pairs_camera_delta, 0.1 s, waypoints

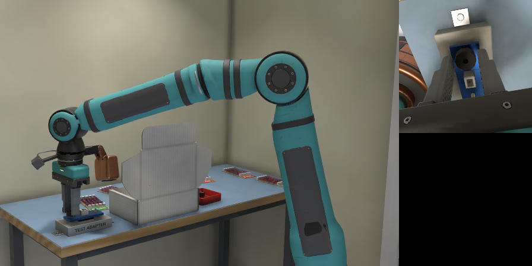R -336 198 1414, -2 99 17, -69 -13 71, 30. Camera 498, 2 -99 -17

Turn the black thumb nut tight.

position x=+0 y=-6 z=-1 rotation rx=+0.7 ry=-44.1 rz=-7.7 grip=-1
